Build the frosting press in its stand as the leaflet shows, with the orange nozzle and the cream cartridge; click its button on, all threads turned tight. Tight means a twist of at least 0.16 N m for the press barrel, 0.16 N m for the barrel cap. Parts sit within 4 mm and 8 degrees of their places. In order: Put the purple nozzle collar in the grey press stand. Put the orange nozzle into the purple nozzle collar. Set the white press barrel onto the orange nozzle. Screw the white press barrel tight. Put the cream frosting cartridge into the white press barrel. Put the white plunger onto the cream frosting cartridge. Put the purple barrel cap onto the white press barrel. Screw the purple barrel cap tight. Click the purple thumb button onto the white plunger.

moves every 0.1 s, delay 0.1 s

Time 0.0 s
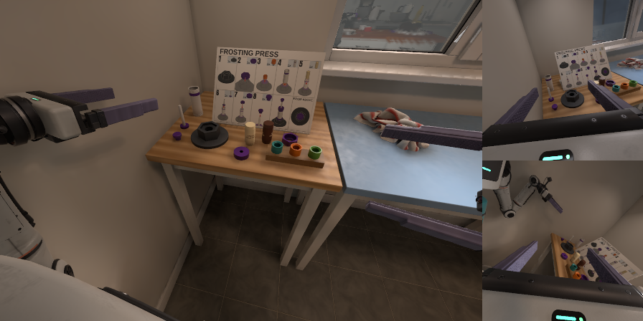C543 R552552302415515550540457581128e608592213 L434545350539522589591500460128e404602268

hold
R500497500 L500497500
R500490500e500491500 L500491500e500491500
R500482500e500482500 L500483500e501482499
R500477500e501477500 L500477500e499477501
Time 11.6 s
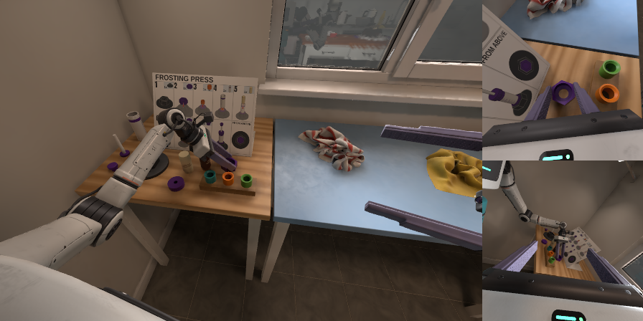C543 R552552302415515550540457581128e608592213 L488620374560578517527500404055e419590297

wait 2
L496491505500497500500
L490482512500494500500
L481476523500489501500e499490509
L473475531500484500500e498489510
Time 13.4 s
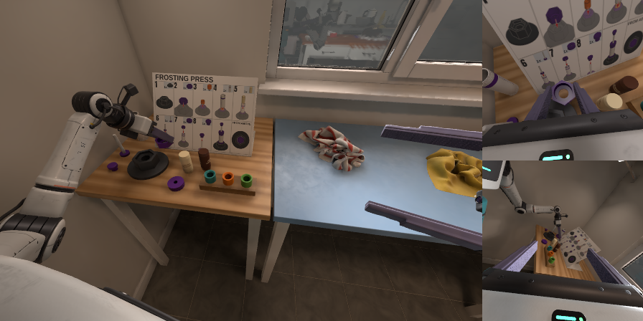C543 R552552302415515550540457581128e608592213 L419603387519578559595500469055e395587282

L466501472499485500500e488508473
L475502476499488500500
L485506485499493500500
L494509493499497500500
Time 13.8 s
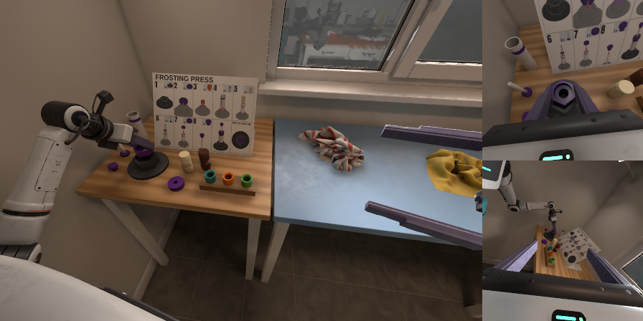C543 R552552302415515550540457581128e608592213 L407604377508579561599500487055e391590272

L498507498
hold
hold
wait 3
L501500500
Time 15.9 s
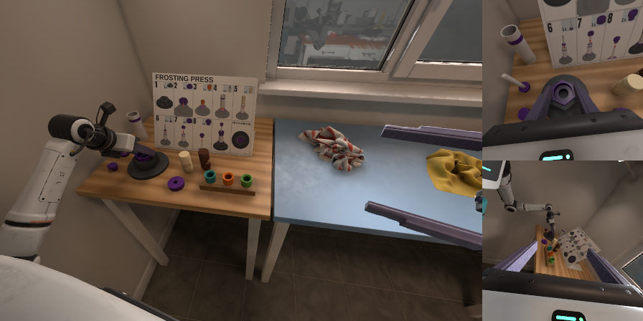C543 R552552302415515550540457581128e608592213 L407610377508578562599500488055e392593269

hold
L500501500500500500517
hold
hold
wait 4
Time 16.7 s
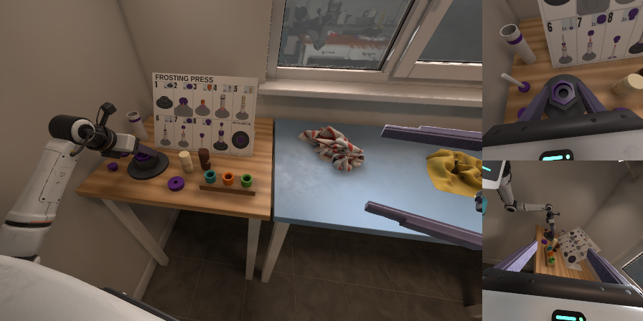C543 R552552302415515550540457581128e608592213 L407610376508578562599500488072e392593269

hold
L500490495
L502481490
L515480487501503500500
L531484485501506499497e503504499
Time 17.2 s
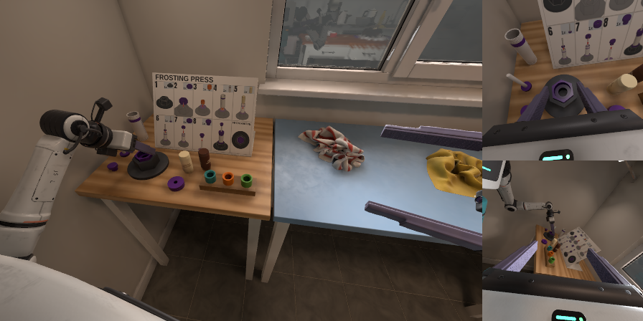C543 R552552302415515550540457581128e608592213 L410604373509578562599500486072e391592269

L543488483501508499500e507506501
L549490483502509499500e507506502
L550491483502509499500e508505503
L551493482501509499500e509505505
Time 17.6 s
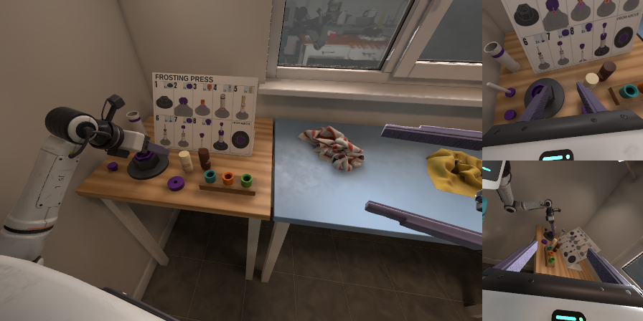C543 R552552302415515550540457581128e608592213 L430599365517576563597500474069e394594270

L552495482501510499497e510505506
L552498482501510499496e512506506
L551500482502510499500e514507505
L551503482502510499500
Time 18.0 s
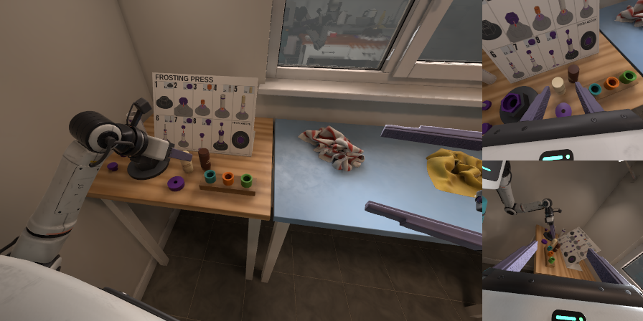C543 R552552302415515550540457581128e608592213 L453598358526574561592500461065e399597272

L551505482501509499500
L551507482501509499500
L547507483502509499500
L541507485501508499497e518509501
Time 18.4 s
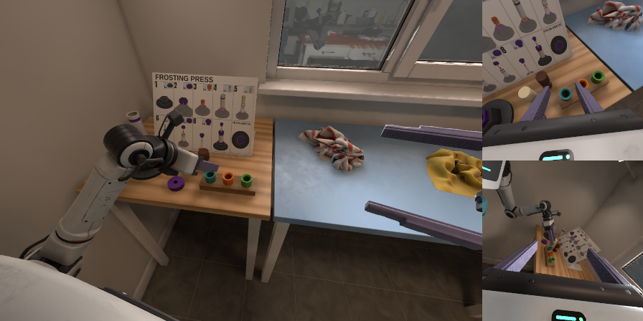C543 R552552302415515550540457581128e608592213 L475601350535573559586501449065e406600275

L531504489501506499500e516507501
L520503493500504499500
L509502497500502499500
L502501499
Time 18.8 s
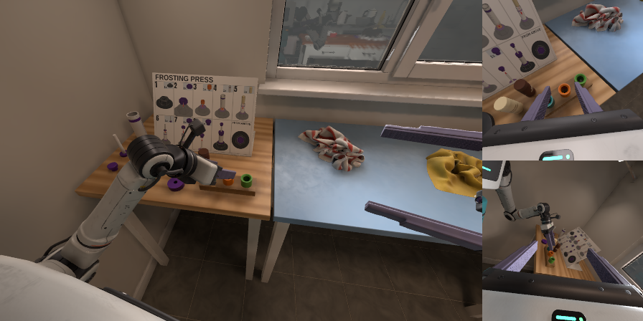C543 R552552302415515550540457581128e608592213 L484602347539572558583500444062e411602275

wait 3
L500500500
hold
hold
L503508504500500500497
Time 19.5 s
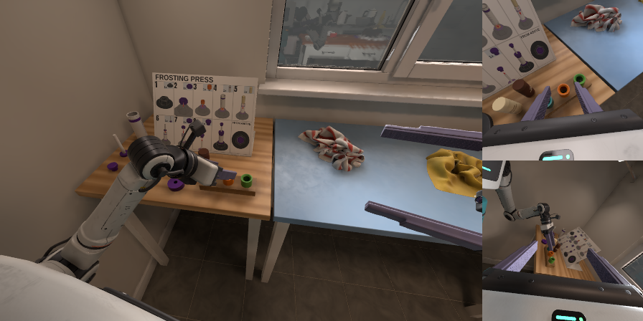C543 R552552302415515550540457581128e608592213 L484602347539572558582500443062e411602275

L505515507500500500495
L505517508
L505516507500500500495
L504513505500500500495
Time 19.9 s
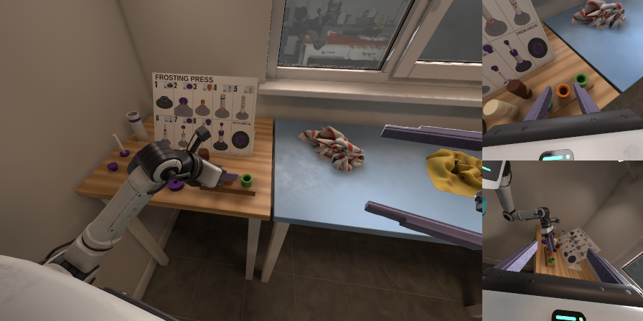C543 R552552302415515550540457581128e608592213 L487609350539572557582500443054e412603273

L503509504500500500496
L502505502
hold
L500500500
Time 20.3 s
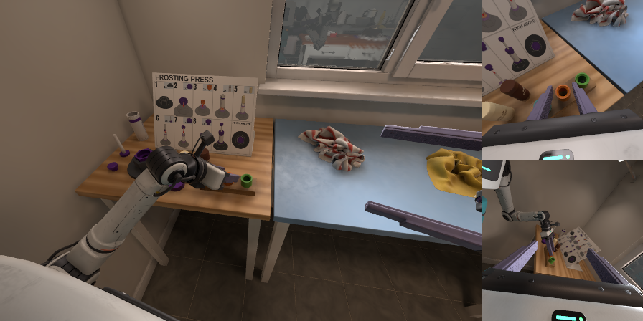C543 R552552302415515550540457581128e608592213 L487612351539572557582500443050e412604273

L500499500500500500495
hold
L500500500500500500495
hold
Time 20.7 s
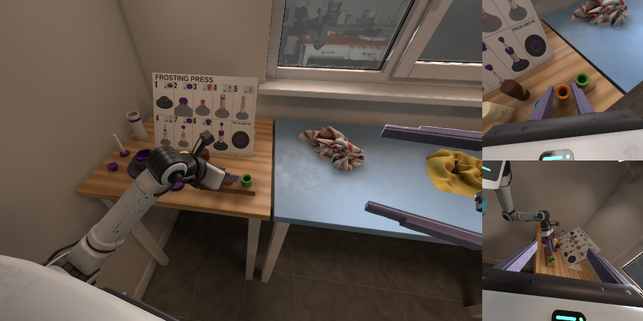C543 R552552302415515550540457581128e608592213 L487612351539572557582500443040e412604273

L500500500500500500495
hold
L500500500500500500495
hold
L500500500500500500495
L500500500500500500504
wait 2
L500490500
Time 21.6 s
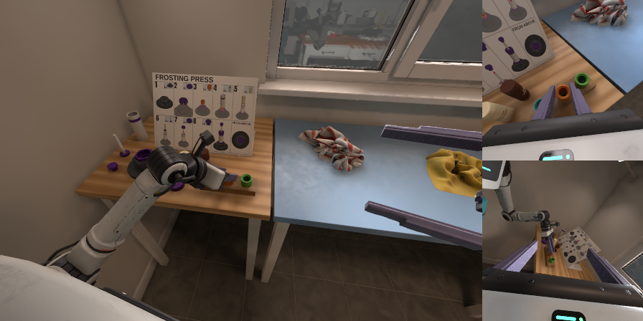C543 R552552302415515550540457581128e608592213 L487612351539572557582500443037e412604273

L498478499
L493471491
L486469483
L476468481500498500500e479486508
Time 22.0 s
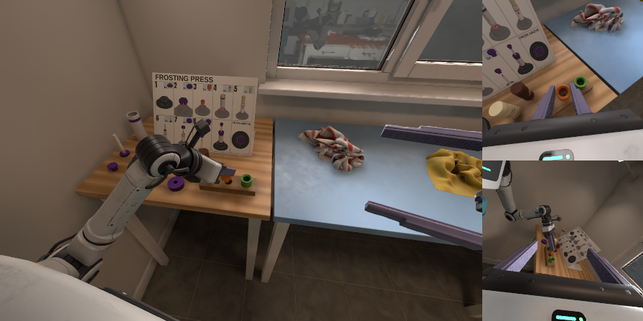C543 R552552302415515550540457581128e608592213 L484600347539572557582500443037e411601277

L466470485500495500500e465477509
L456481501499489500500e463476502
L449493517499484500500
L447500525500482500500
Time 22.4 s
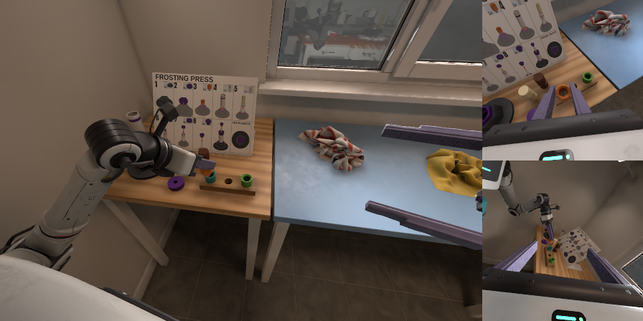C543 R552552302415515550540457581128e608592213 L466591347531572562590499456037e397593277

L447502527500481501500
L448502527500481501500
L448503527500482501500
L448503527501482501500e495499495
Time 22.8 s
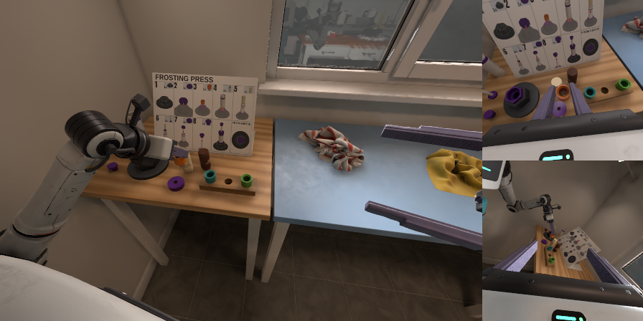C543 R552552302415515550540457581128e608592213 L443593358512573568598500483037e392591273

L448502526501482500500e498500498
L448503526500482500500e491491500
L449503525500482501500e485483503
L452502523501483501500
